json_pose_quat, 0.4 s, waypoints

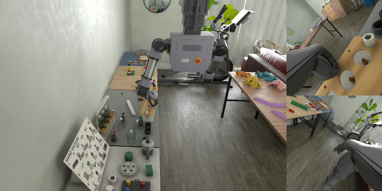R 620 -250 203, 0 0 -100, 100 0 0, 96, tips 15 -12 123, 26 105 124, 5 106 125, -11 39 71, -27 37 65. L 189 246 93, 12 -4 -99, 41 91 1, 7, tips 15 -35 124, 21 -57 125, 5 -56 125, -12 -42 56, -28 -39 51. Base. Camera -1537 257 1092, 89 4 -46, 5 -100 1
{"right": {"position": [0.620, -0.250, 0.203], "rotation": [0.000, 0.707, 0.707, 0.000], "gripper": 0.096, "thumb": [0.015, -0.012, 0.123], "index": [0.026, 0.105, 0.124], "middle": [0.005, 0.106, 0.125], "ring": [-0.011, 0.039, 0.071], "little": [-0.027, 0.037, 0.065]}, "left": {"position": [0.189, 0.246, 0.093], "rotation": [0.062, 0.208, 0.976, -0.009], "gripper": 0.007, "thumb": [0.015, -0.035, 0.124], "index": [0.021, -0.057, 0.125], "middle": [0.005, -0.056, 0.125], "ring": [-0.012, -0.042, 0.056], "little": [-0.028, -0.039, 0.051]}, "base": [0.000, 0.000, 0.000]}

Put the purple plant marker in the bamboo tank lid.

{"right": {"ring": [-0.011, 0.040, 0.067], "little": [-0.027, 0.037, 0.060]}, "left": {"gripper": 0.006, "thumb": [0.015, -0.034, 0.124], "little": [-0.027, -0.039, 0.051]}}
